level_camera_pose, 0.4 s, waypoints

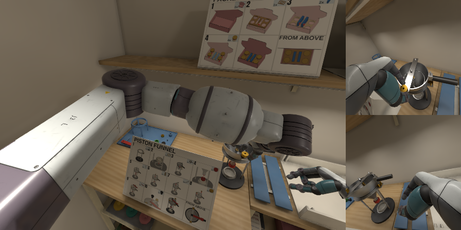R 492 520 330, -68 65 34, 46 0 89, 10, tips 21 37 153, 23 80 154, 8 54 93. L 298 427 399, 21 97 12, 47 1 -88, 13, tips 21 -33 153, 23 -78 155, 9 -55 93. Base. Camera 695, 0 52 85, 100 0 0
R623630332432565534546500589010t500500500i500500500m500500500 L575607350521597512547501412013t500500500i500500500m500500500 B500500500

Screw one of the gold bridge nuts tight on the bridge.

L575607350522597512547501412000t500495500i500504500m500500496
